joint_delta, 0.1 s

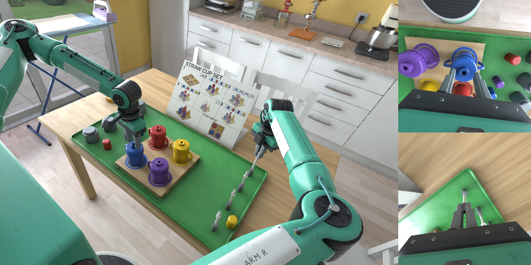R joints 97 31 -98 67 -83 88 -119, 738 -236 142, 0 0 -100, -41 -91 0, 7. L joints 113 42 -112 123 101 -76 -108, 469 160 138, 0 0 -100, 7 100 0, 40. Torso joints 512. Base. Camera 131 -329 721, 63 39 -67, 60 -80 10

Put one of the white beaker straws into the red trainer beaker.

R535493513490516541498493 L533533487497523489688508 B500500500
